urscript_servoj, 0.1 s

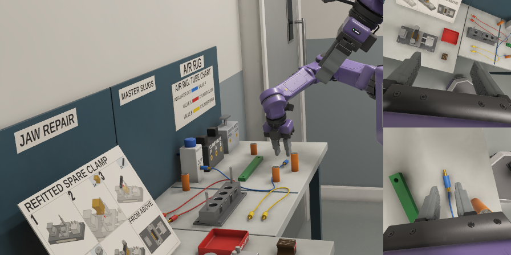R joints 118 71 55 120 48 120 127, 393 -356 54, -17 -29 -94, -85 52 0, 30. L joints 148 78 86 93 63 130 -40, 429 417 454, 56 -25 -79, -31 -95 9, 94. Torso joints 723. Base. Camera 741 1657 653, -2 -97 -23, -100 4 -8
servoj([2.0547, 1.2422, 0.9559, 2.0995, 0.8386, 2.0943, 2.2161]) # right
rq_move(173) # right
servoj([2.5868, 1.3683, 1.4955, 1.6201, 1.0972, 2.2760, -0.6940]) # left
rq_move(0) # left
set_torso([0.723])
set_base([0.000, 0.000, 0.0000])

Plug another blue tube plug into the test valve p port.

servoj([2.0437, 1.2482, 0.9501, 2.1025, 0.8317, 2.0774, 2.2175]) # right
set_base([0.000, 0.000, 0.0003])
